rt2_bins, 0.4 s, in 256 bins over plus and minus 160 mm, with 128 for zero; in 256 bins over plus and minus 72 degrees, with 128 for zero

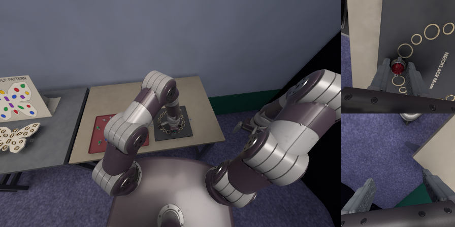R 326 -391 138, 0 1 -100, 43 91 0, 94. L 370 14 30, -1 1 -100, 98 21 0, 34. Base. Camera 13 3 787, 55 4 -83, 7 -100 0

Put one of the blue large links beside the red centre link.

0 128 128 128 128 128 128 0 126 138 146 128 128 132 163 128 128 128
